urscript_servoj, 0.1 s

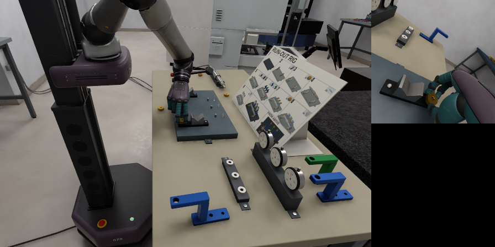R joints 62 66 54 125 78 -93 -15, 324 -238 910, -4 -15 -99, -27 -95 15, 15, tips 11 38 121, 28 66 126, 3 69 125, -9 41 58, -20 34 61. Torso joints 771. Base. Camera 198 -904 1331, 17 82 -55, 98 -18 4
servoj([1.0742, 1.1536, 0.9372, 2.1739, 1.3589, -1.6203, -0.2538])
rq_move(216)
set_thumb([0.011, 0.038, 0.121])
set_index([0.028, 0.066, 0.126])
set_middle([0.003, 0.069, 0.125])
set_ring([-0.009, 0.041, 0.058])
set_little([-0.020, 0.034, 0.061])
set_torso([0.771])
set_base([0.000, 0.000, 0.0000])

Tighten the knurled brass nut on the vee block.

servoj([1.0658, 1.1600, 0.9506, 2.1434, 1.4155, -1.6350, -0.2322])
rq_move(255)
set_thumb([0.020, 0.067, 0.105])
set_index([0.021, 0.042, 0.116])
set_middle([0.005, 0.046, 0.114])
set_ring([-0.010, 0.041, 0.057])
set_little([-0.019, 0.034, 0.061])
set_base([0.000, 0.000, -0.0003])
